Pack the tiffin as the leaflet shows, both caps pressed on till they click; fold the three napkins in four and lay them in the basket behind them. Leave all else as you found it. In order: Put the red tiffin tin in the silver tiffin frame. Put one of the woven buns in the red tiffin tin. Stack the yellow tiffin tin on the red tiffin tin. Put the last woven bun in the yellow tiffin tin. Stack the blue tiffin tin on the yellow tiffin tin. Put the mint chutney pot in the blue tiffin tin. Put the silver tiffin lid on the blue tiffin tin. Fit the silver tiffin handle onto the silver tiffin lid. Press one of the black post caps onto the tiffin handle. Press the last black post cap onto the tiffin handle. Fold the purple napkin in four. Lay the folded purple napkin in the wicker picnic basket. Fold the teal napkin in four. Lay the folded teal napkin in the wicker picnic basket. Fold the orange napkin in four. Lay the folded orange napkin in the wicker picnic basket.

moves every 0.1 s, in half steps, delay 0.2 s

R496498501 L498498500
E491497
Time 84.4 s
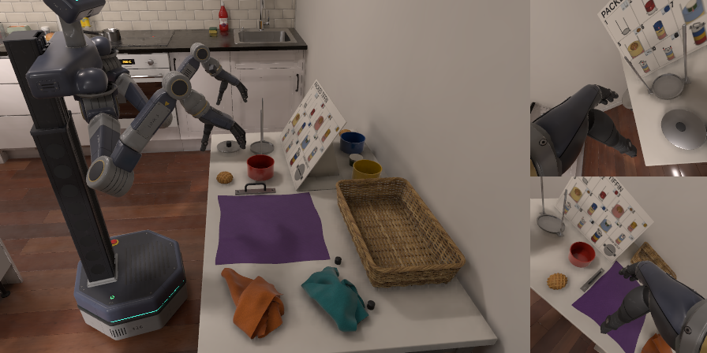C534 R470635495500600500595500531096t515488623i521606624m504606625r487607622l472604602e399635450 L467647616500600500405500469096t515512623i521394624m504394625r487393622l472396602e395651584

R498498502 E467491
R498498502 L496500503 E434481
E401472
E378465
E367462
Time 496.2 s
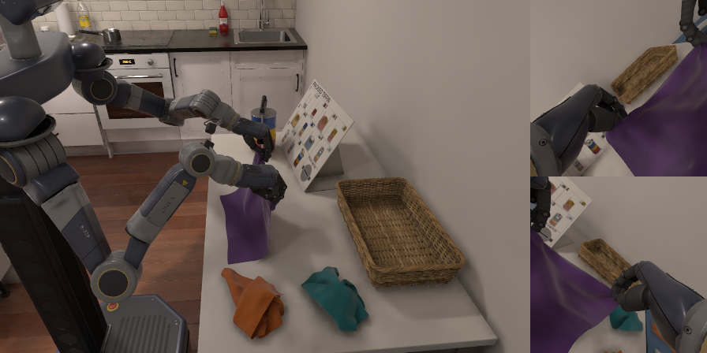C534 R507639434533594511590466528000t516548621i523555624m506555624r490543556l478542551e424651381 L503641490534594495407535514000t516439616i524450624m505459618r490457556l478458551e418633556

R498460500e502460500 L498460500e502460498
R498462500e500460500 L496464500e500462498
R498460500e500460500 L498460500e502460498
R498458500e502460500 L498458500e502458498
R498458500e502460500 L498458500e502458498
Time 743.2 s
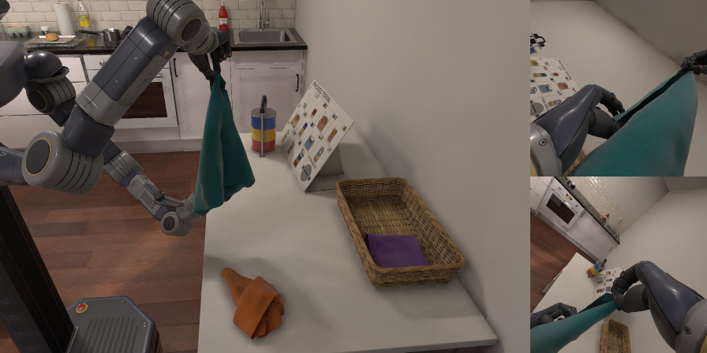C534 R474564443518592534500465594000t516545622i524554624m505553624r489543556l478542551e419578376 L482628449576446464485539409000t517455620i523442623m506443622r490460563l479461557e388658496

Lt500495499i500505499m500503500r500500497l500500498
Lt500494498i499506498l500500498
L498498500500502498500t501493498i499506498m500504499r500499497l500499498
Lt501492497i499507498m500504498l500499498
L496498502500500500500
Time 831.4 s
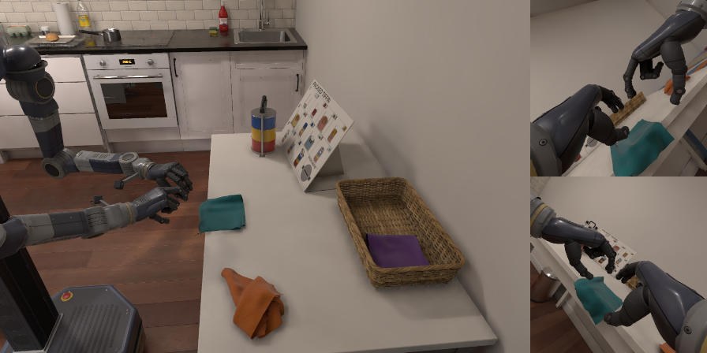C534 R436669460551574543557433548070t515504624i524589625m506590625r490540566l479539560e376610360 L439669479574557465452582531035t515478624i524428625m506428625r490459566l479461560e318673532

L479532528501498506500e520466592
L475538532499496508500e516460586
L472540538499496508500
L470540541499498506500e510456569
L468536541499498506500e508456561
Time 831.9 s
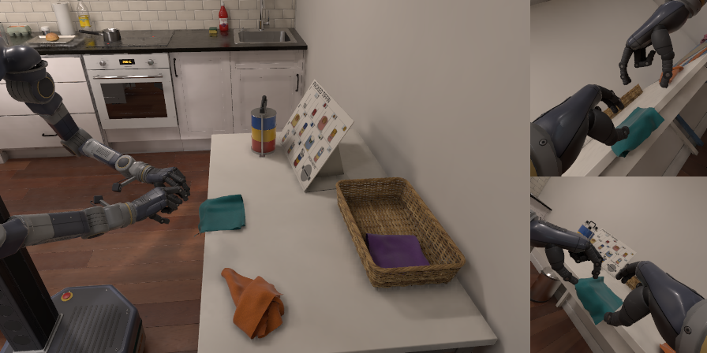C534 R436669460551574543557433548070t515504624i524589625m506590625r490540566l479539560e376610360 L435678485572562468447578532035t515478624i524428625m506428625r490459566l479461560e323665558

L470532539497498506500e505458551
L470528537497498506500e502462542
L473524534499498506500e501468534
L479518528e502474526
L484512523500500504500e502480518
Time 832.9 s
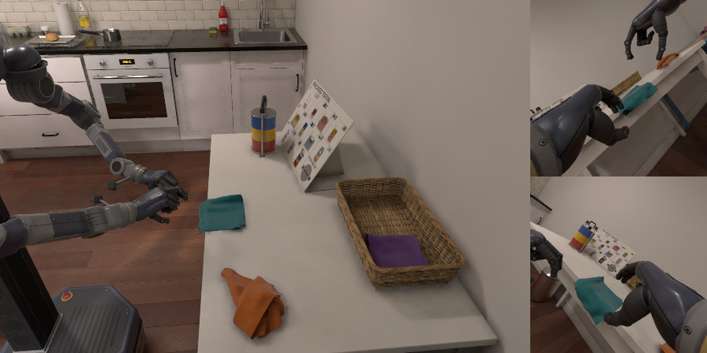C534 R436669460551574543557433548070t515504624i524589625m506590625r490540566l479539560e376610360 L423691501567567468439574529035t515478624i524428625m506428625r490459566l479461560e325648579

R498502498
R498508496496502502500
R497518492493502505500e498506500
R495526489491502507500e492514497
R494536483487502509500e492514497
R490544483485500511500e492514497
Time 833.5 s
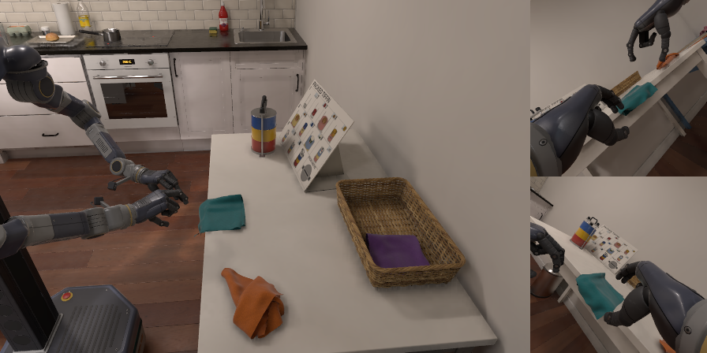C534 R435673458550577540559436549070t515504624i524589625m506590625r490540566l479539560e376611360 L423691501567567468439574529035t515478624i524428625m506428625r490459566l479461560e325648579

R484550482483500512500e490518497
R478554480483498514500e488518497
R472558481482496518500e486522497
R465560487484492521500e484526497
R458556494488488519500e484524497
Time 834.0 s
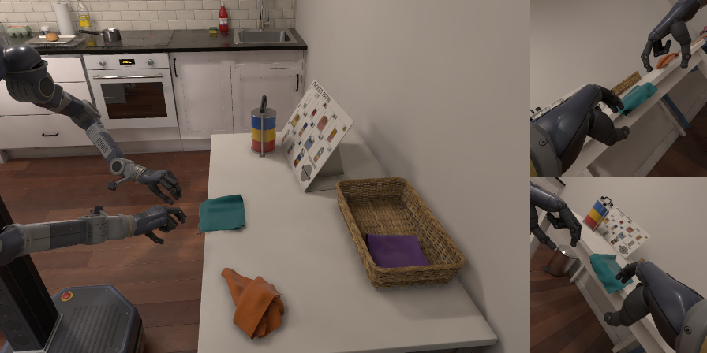C534 R431686453540587528566452558070t515504624i524589625m506590625r490540566l479539560e373615359 L423691501567567468439574529035t515478624i524428625m506428625r490459566l479461560e325648579

R454552498490486519500e484524499
R449546505494484518500e482526498
R449536513501482516500e480528498
R452526520507480513500e478530500
R460514524513480507500e478530500
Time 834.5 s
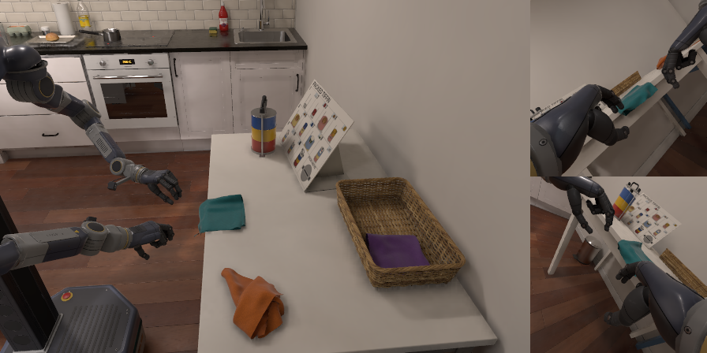C534 R418701453520595524565469570070t515504624i524589625m506590625r490540566l479539560e367623358 L423691501567567468439574529035t515478624i524428625m506428625r490459566l479461560e325648579

R465504529518484502500e478530502
R473496530520488498500e478530504
R483488531523492494500e477530506
R497478528525498486500e477530506
R510476521524502482500e477528508 L498500500
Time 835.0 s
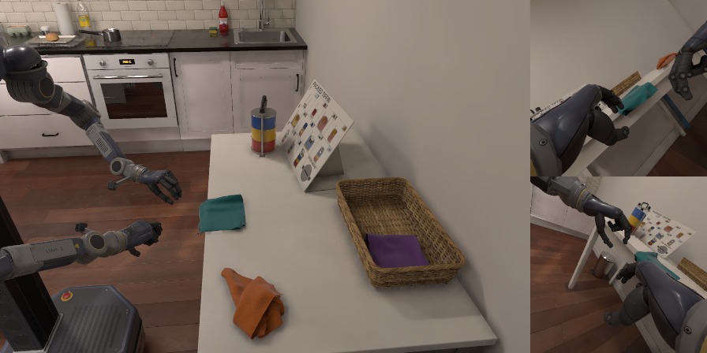C534 R409703461512591540555460573070t515504624i524589625m506590625r490540566l479539560e360632358 L423691501567567468439574529035t515478624i524428625m506428625r490459566l479461560e325648579

R519474514522508482500e477528508
R525474508520514480500e477528508
R530476499518518480500e479526510
R535480491514522479500e479524510
R536484485510524481500e481522510
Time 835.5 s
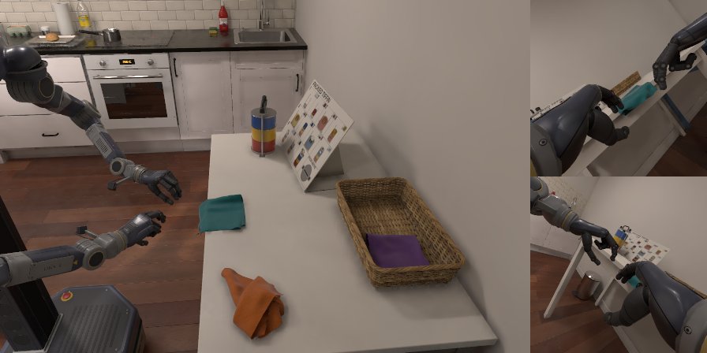C534 R414696466530577557551437559070t515504624i524589625m506590625r490540566l479539560e354640360 L423691501567567468439574529035t515478624i524428625m506428625r490459566l479461560e325648579

R534488481505524484500e483520510
R532492477503524486500e483518508
R528496477501524488500e485518509
R522500476499520490500e489514507
R518500480499518494500e491512507
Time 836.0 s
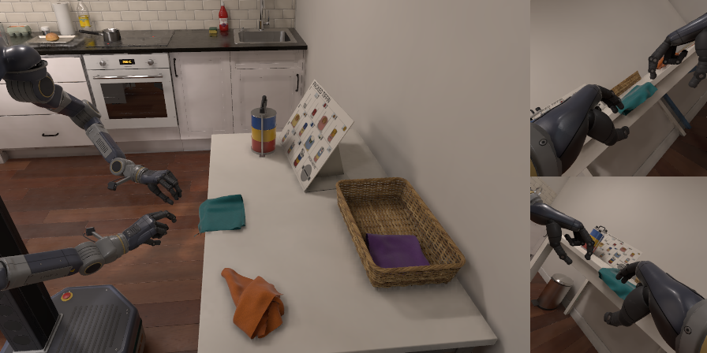C534 R425692461553567552551426543070t515504624i524589625m506590625r490540566l479539560e349645362 L423691501567567468439574529035t515478624i524428625m506428625r490459566l479461560e325648579

R514500483498514496500e493508505
R507500489498508496500e495506506
R503500494500504498500e498504504
R500500498500502500500e500502502
hold
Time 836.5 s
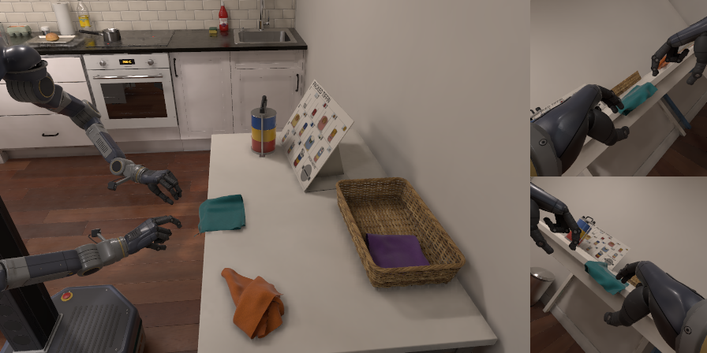C534 R430693456563564544553423537070t515504624i524589625m506590625r490540566l479539560e346648363 L423691501567567468439574529035t515478624i524428625m506428625r490459566l479461560e325648579

hold
R500498502 L500500500498500498500t500501500i500499500m500499500
R500498504500500498500t500499500i500501500m500501500 L502500498t500503500i500497500m500497500
R502500504502500496500 L506500497498498496500i500497500m500497500
R506500505505500494500 L512500497497498492500t500504500i500496500m500496500
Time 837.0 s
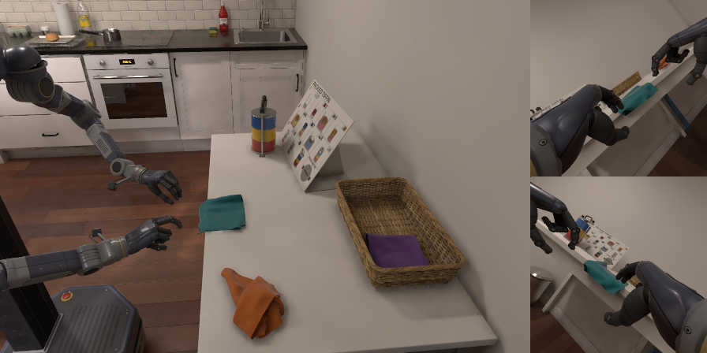C534 R430693456563564544553423537070t515504624i524590625m506590625r490540566l479539560e346648364 L423691501568566468440575528036t515479624i524428625m506428625r490459566l479461560e325648579

R508498505505502494500 L516502497495498489500t500504500i500496500m500496500
R509498507505502494500t500499500i500501500m500501500 L516502496495498487500t500504500
R509500509505500492500 L517500494495498487500t501505500i500496500m500496500
R509498509505500492500t500498500i500501500m500501500 L517500494495498487500
R509498507503502492500t500499500i500501500m500501500 L518502496495498487500t500505500i500495500m500495500
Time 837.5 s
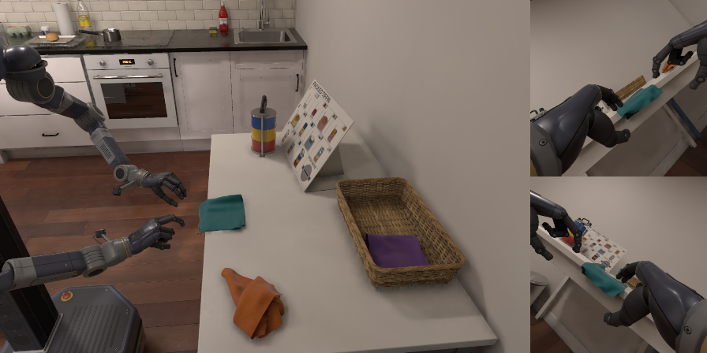C534 R433693457566559546549420533073t515503624i524591625m506591625r490540566l479539560e348649366 L428691500573559467446581524047t514484624i524422625m506422625r490459566l479461560e329650577

R509500507503502492500t500499500i500501500m500501500 L516502496495498487500t500503500m500497500
R507500509505500494500t500499500i500501500m500501500 L517502494495498487500t500506500i500494500m500494500
R507498507505500494500i500501500m500501500 L519502494495498487500t500503500i500497500m500497500
R509498507505502492500t500499500 L517502494495498489500t500506500i500494500m500494500
R509500507505502492500t500499500i500501500m500501500 L516502496495498489500t500503500i500497500m500497500
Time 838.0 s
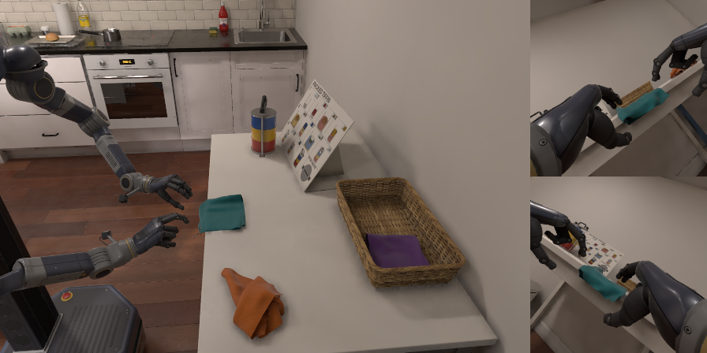C534 R436692460570553547544415530075t515502624i524592625m506592625r490540566l479539560e351652369 L434692498580549466456587520061t515491624i524415625m507415625r490459566l479461560e335653572

R509498507505502492500i500501500m500501500 L516502496495498487500t500506500i500494500m500494500
R509498507505502494500t500499500i500501500m500501500 L518502496495498487500t500503500i500497500m500497500
R509500509505500494500i500501500m500501500 L518500496493498487500t500506500i500494500m500494500
R509500507505500492500t500499500i500501500m500501500 L519500494493498485500t500504500i500497500m500497500
R509498507505502492500t500499500i500501500m500501500 L519500494494496483500t500506500i500494500m500494500
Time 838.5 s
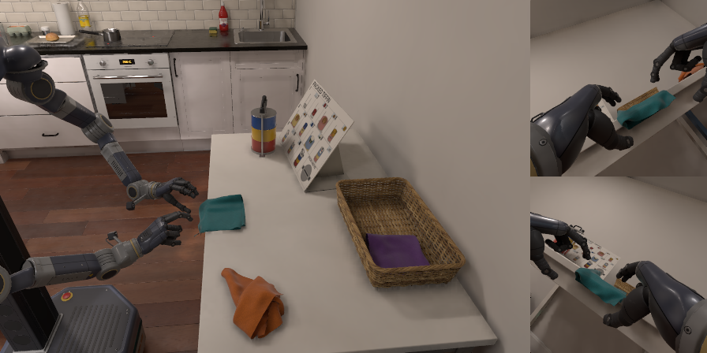C534 R439692462574547548539412526078t515500624i524593625m506593625r490540566l479539560e354654373 L439692497586538465465593514074t515497624i524409625m507409625r490459566l479461560e340656566

R507498507505502492500t500498500i500502500m500502500 L521498494494494481500i500497500m500497500
R507498507505502492500 L521498494494492479500t500505500i500495500m500494500
R506498505505502492500t500498500i500502500m500502500 L521498494494492479500
R504498502505502490500 L522496496494494481500t500504500i499496500m500495500
R504500504505502490500t500498500i500502500m500502500 L522496496494496483500t500503500i499497500
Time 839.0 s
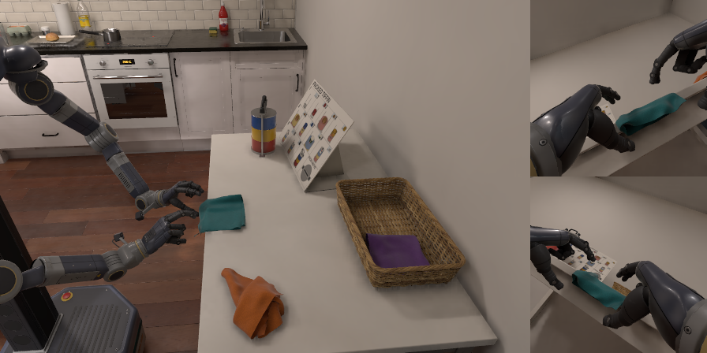C534 R442692464578539549533408521082t515498624i524595625m506595625r490540566l479539560e356656378 L445691495592520467481598507089t515505624i524401625m507401625r490459566l479461560e347660555

R504500504507502491500m500502500 L521496494495496489500
R504498504507502489500t500498500i500502500m500503500 L523494492498496496500t500501500m500499500
R504498504507502489500 L523492492
R502498504505502490500t500498500i500502500m500502500 L521492494500498498500t500499500i500502500m500501500
R502498502505502492500 L512488497500500500500t500495501i500501500m500503500
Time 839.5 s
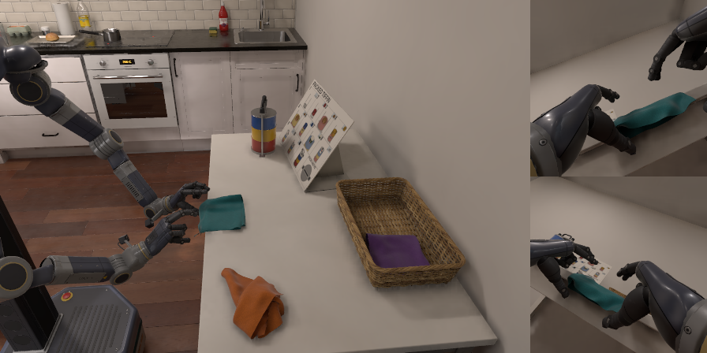C534 R444691465582529550524404515088t515495624i524598625m506599625r490540566l479539560e358659383 L452690493595509470491600503096t515509624i523397625m507397625r490459566l479461560e356661544

R502498502505500492500 L504484498500502502500t500498501i500501500m500502500
R502498502503500494500 L498486500500502502500t500496501i500501500
R500498502502502496500 L498490500t500492502i500504501m500503500r500500498l500500498
Lt501500500i500501500m500501500r500501500l500500499
L498496500t500496501i500502501m500503500r500500499
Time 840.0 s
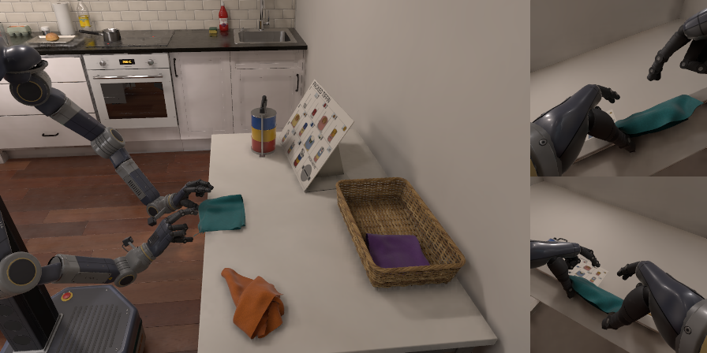C534 R445691465584521550518402511091t515494624i524600625m507600625r490540566l479539560e360660388 L455687493595510469490600503091t515505625i523400626m507399625r490459566l479461560e358660544

Lt500504499i501498500m500498500r500500501l500500501
Lr500500501
Lt500503499i500499499
Li500499499
Lt500499500i500500499
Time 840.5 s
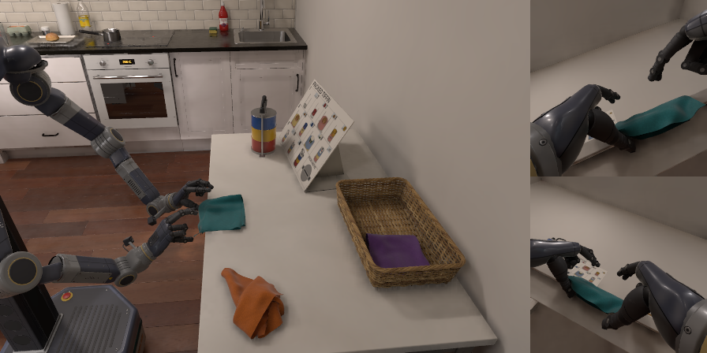C534 R445691465584521550518402511091t515494624i524600625m507600625r490540566l479539560e360661388 L455687493595510469491600503092t515507625i524399626m507400625r490460566l479461559e357660544

L498500502
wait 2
Lt500501500
hold
L498498500502500502500t500499500m500501500e505494507
Lt500499500
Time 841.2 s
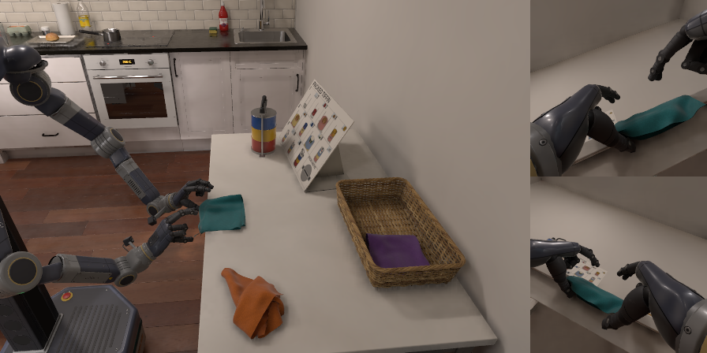C534 R445691465584521550518402511091t515494624i524600625m507600625r490540566l479539560e360661388 L455687493595510469490600503092t515507625i524400625m507399625r490460566l479461559e357660544

L496496502501502506500i500502500
L494496499503502510500t500493501i500506501m500504500r500500499l500500499
L494496499505504513500t500496500i500505500m500505500r500499500l501500500
L492498497505506513500t500497500
L494496499505504514500t500499499i500503500m500505500r500500501l500500501
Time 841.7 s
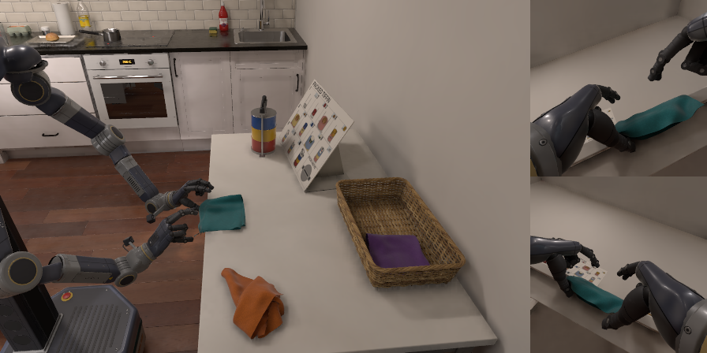C534 R445691465584521550518402511091t515494624i524600625m507600625r490540566l479539560e360661388 L455687493594515469486599505088t515505625i524402625m507401625r490460566l479461559e356659548

L494496499507504515500t500497500
L494494499505506514500t500497500i500505500m500505500
L496494500505504513500t500496500
L498494500505504511500i500504500m500505500
L498494498505504511500t500497500i500503500
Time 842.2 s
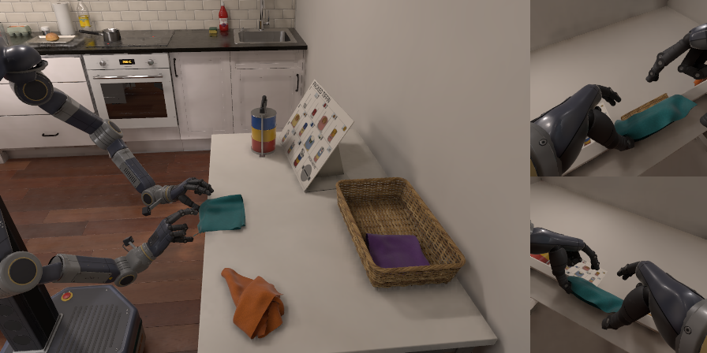C534 R445691465584521550518402511091t515494624i524600625m507600625r490540566l479539560e360661388 L453687492589529466473596511076t515499625i524408626m507408625r490460566l478461560e352657557

L498494498505504511500t500496500i500505500m500505500
L498494500503504510500m500504500
L498492500503504510500t500496500i500505500m500505500
L498492500505504511500t500496500i500504500m500504500
L498492500505504509500t500496500i500505500m500505500
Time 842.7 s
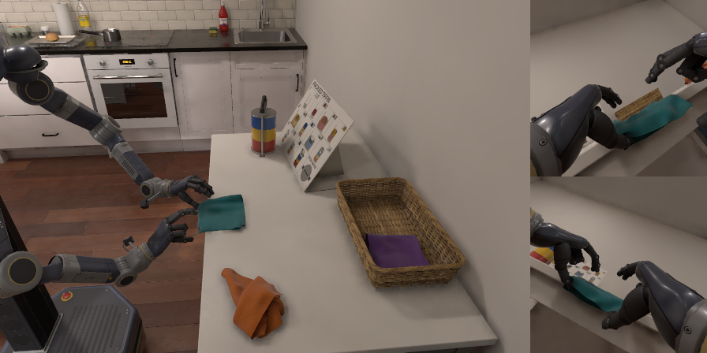C534 R445691465584521550518402511091t515494624i524600625m507600625r490540566l479539560e360661389 L453686492584540464463592516064t515494625i524415625m507415625r490460566l478461560e350655561

L498492500503504508500t500496500i500504500
L498494500501502506500t500496500i500503500m500503500
L498496500502502504500t500496500
Lt500496500
Li500502500m500502500
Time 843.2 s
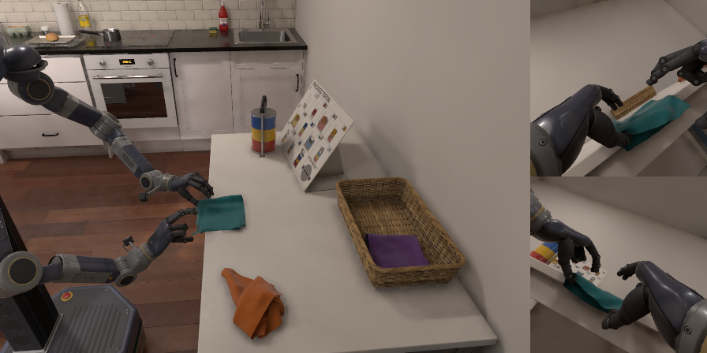C534 R445691465584521550518402511091t515494624i524600625m507600625r490540566l479539560e360661389 L453685492580548463456588520052t515488625i524421625m507421625r490460566l478461560e349653565

L498498500t500492499i500506500m500506499r500500498l501500498
Lt500499500i501500500m500499500r499500500l501500500
Li500498500m500498500
Lr500500501l500500501
hold
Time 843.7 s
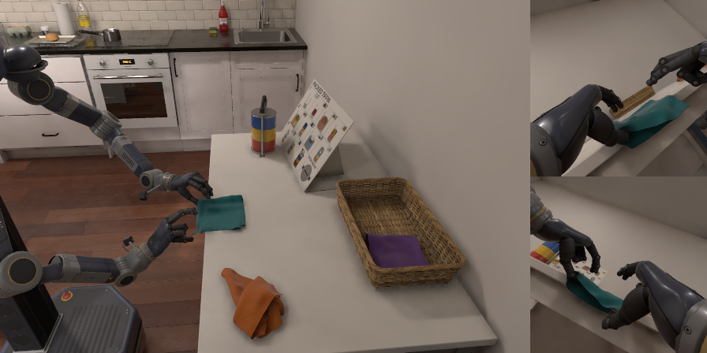C534 R445691465584521550518402511091t515494624i524600625m507600625r490540566l479539560e360661388 L453685492579549463456587521041t515481624i524426625m506425625r490460565l479461559e349653565

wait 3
Lt500499500i500501500
Li500501500
L498500500t500493499i500503500m500503500r500500499l500500499
L496500500t500496500i500503500r499500500l501500500
L496500500502500502500t500496500i500502500m500502500r500500499l500500499
L496500502t500492499i500505499m500504499r500499498l500500498
Lt500497500i500505500m500505500r500500501l500500501
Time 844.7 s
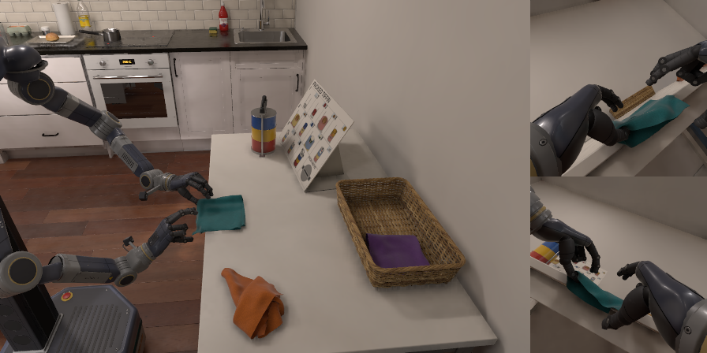C534 R445691465584521550518402511091t515494624i524600625m507600625r490540566l479539560e360661388 L452685492579549463456587521039t515479624i524425625m506425625r490460566l479461559e349653565

L496500500t500497500r500500501l500500501
L498502500t500499501i500504501m500504501
L498502502500500502500t500498500i500501500m500501500
L496500502t500491498i500504499m500504499r500500498l501500498
L496500502t500495500i500506500m500505500r500500501l501500500e504496502
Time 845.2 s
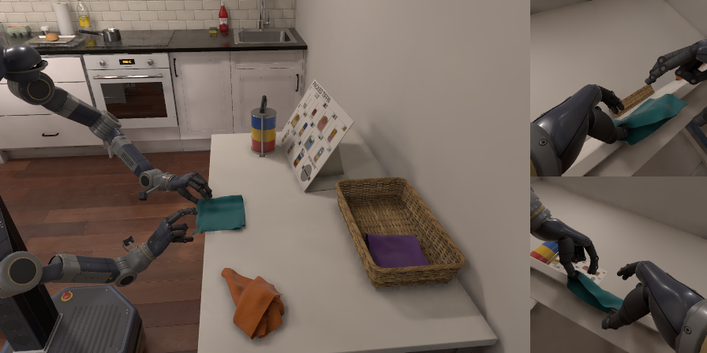C534 R445691465584521550518402511091t515494624i524600625m507600625r490540566l479539560e360661388 L452686492578550463455587522029t515475625i524431626m506431625r490460566l478461560e348653566

L496500500502500500500i500504500r500500501e504496502
L498500500t500499501i500504500m500504500r500500501l500500501e502498502
L498500500500500502500t500497500i500505500m500505500
L496500500500500502500t500496499i500503499m500502499r500500499
L496500502t500490497i499505499m500505498r500500497l500499498
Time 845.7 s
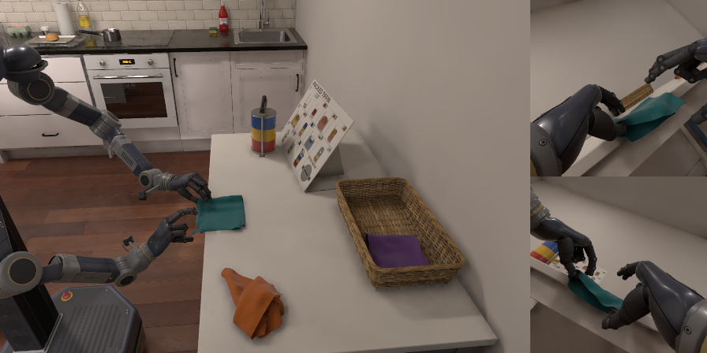C534 R445691465584521550518402511091t515494624i524600625m507600625r490540566l479539560e360661388 L452686492578551463454586522017t515469625i524437625m506437625r490460566l479461560e348653566

Lt500496500i500504500m500505500r499500500l501500500
L498502500502500502500i500502501m500503501r500500501l500500501
Li500503500m500503501
L496500500t500498500i500505500m500504500
Lt500496500m500505500
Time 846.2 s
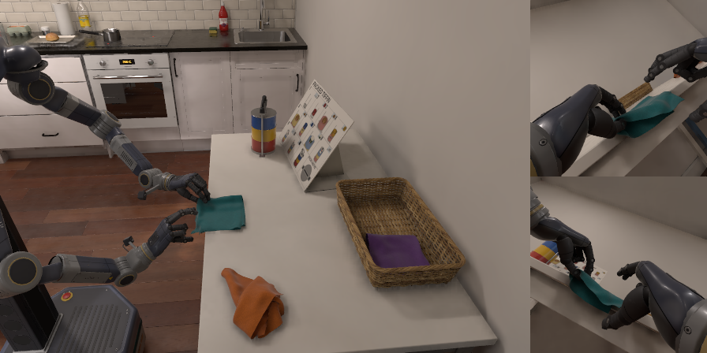C534 R445691465584521550518402511091t515494624i524600625m507600625r490540566l479539560e360661388 L451687493577553464452585523005t515463624i524443625m506443625r490460566l479461560e348653566

Li500504500m500505500
Lt500496500i500505500m500505500
Lt500494500i500506499m500506499
Li500506498m500507499
Lt500488496i498506498m499506497r500500499l501500499
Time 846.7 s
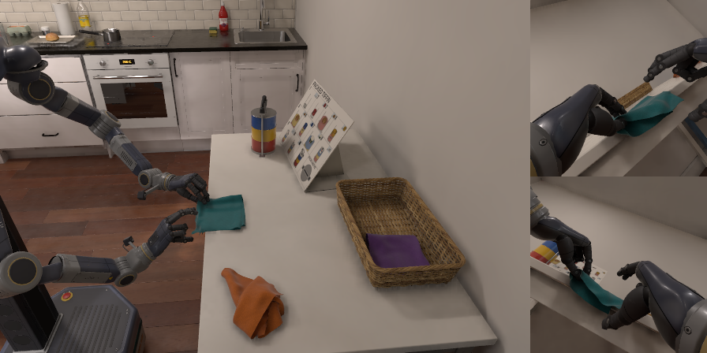C534 R445691465584521550518402511091t515494624i524600625m507600625r490540566l479539560e360661388 L451687493577553464452585523000t515463625i524447626m507447626r490460566l478461560e348653567

Lt501479492i496510496m498510494r500500497l501500497
Lt502473489i495512495m498513492
Lr500500497l501500497
Lt503474490r500500497l501500497
Li498513495m497512494r500500497
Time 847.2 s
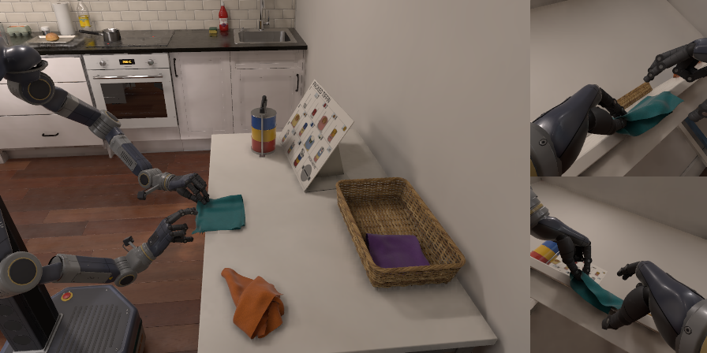C534 R445691465584521550518402511091t515494624i524600625m507600625r490540566l479539560e360661388 L451687493577553464452585523000t515462626i523449626m507449626r490460564l479461557e348653567

Li498513495r500500497l500500498
Lr500500497l500500498
Li495511496l500500498
Lr500499498l500499498
hold
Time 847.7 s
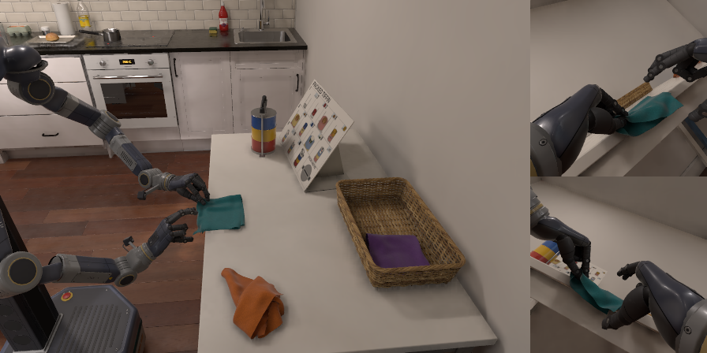C534 R445691465584521550518402511091t515494624i524600625m507600625r490540566l479539560e360661388 L451687493577553464452585523000t514461625i525450626m502451625r490460559l479461554e348653567

Lr499499499l500499499
Rt500499500m500501500 Lr499499499l500499499
hold
R502500502500500498500i500501500 Lr500499499l500499499
R506500505502502496500 Lr500499499
R509498507503502494500t500499500i500501500m500501500
R513498509503504494500 Lr500498499
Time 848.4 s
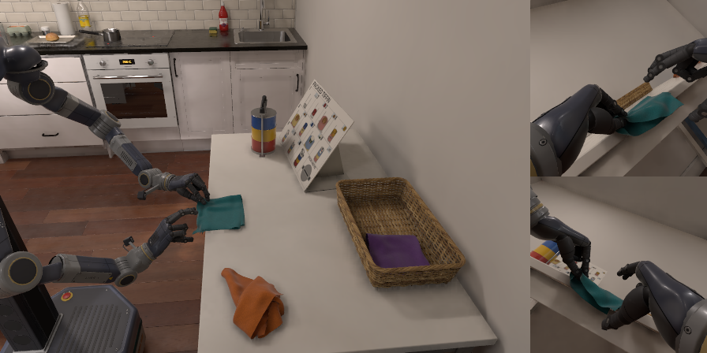C534 R445691465584520550517402511093t515493624i524600625m507601625r490540566l479539560e360661389 L451687493577553464452585523000t514461625i524450626m502451625r490459557l478459551e348653567

R515498509505504492500i500501500m500502500
R515500509505504492500
R515500511505504492500
R515498511505504494500
R515496509502502496500t501499500i500501500
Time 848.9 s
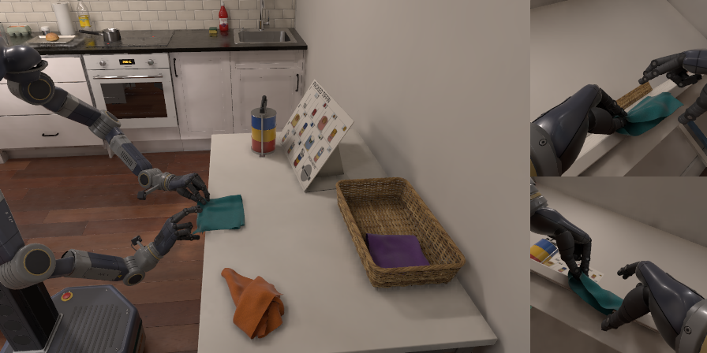C534 R449691468587513548512401507096t515492624i524602625m507602625r490540566l479539560e364662397 L451687493577553464452585523000t514461625i524450626m502451625r490457556l478458551e348653567

R515496507500502498500
R515496509500502498500
R515496509
R513496507500502498500m500501500
R510496505
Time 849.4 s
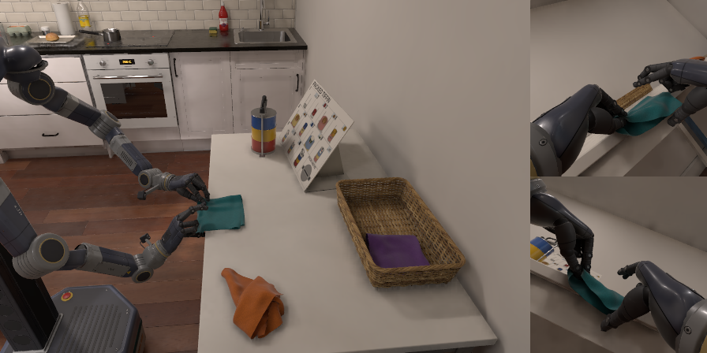C534 R454690471588509546508400504096t515491624i524603625m507603625r490540566l479539560e369661404 L451687493577553464452585523000t514461625i524450626m502451625r490457556l478458551e348653567

R504498504
R502498500 L498498500
hold
hold
hold
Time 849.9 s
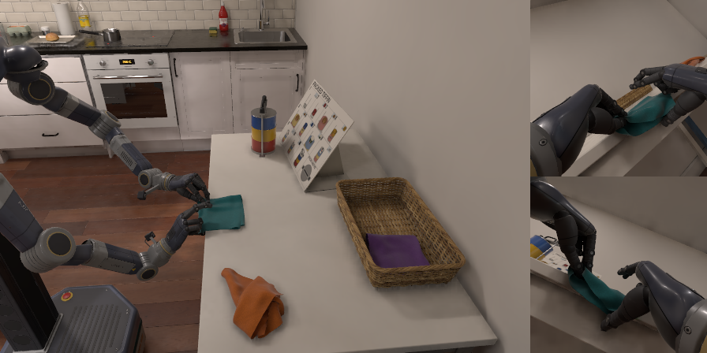C534 R457690472589508545507400504096t515491624i524603625m507603625r490540566l479539560e371661408 L451687493577553464452585523000t514461625i524450626m502451625r490457556l478458551e348653567

hold
hold
hold
hold
hold
hold
R498498498
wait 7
R496498500
R496498502t500501500i500499500
R496500504500498500500t500506501i499498500m500498500r500500499l500500499
R493500507500496500500t499503500i500498500m500497500r499500500l500501500
R493500509502494500500t499505501i500498501
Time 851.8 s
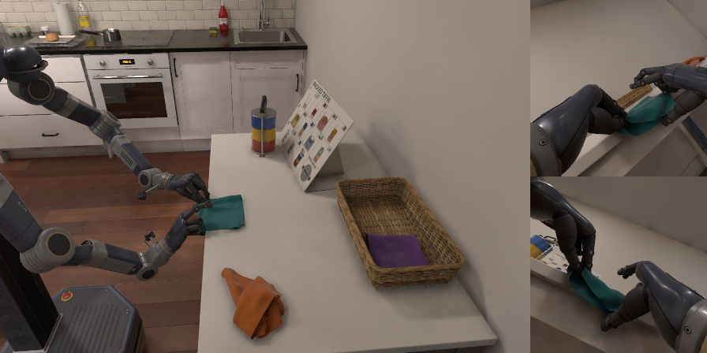C534 R457690472589509545507400504096t516491624i524603625m507603625r490540566l479539560e370661408 L451687493577553464452585523000t514461625i524450626m502451625r490457556l478458551e347653567

R493500509502492500500t500509501i500495501m500495500r500501498l500500498
R493500507500494500500t500501500i500499500m500499500r501500500l500499500
R491500507500494502500t500505500i500497500m500497500r500500499l500500499
R491498507498494502500t500498499i500500499m500497500r500500501l500500501
R494498503498494502500t500502499i500497499m500495500e507494491 Lt503482493i498508497m504507496
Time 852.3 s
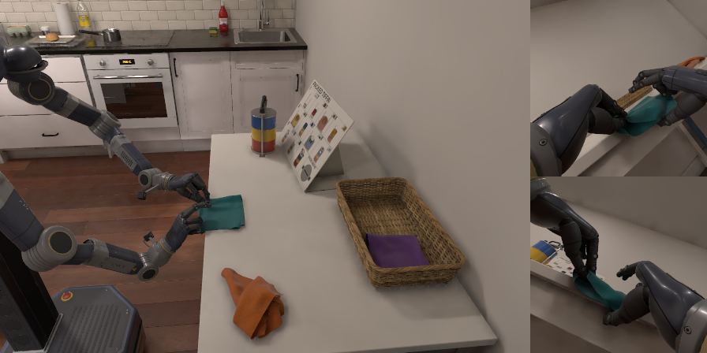C534 R455691475586508550507400504083t515500625i524597626m507598625r490540565l479539558e371660409 L451687493577553464452585523000t514461625i524450626m502451625r490457556l478458551e347653567

R496498504498496504500i500497499m500495500e509492491
R496496504498496504500t500504500i500496500m500495500e505494490 Lt502481493
R496496504498494502500t500502500i500498500m500499500e501496490 Li497509497m499509495
R496496502498494504500t500508501i500496501m500497500r500500499l501500499 Lt501480493
R496494504497496506500t500503500i500496500m500497500r500500501l501500500 Lt501479493m499510495
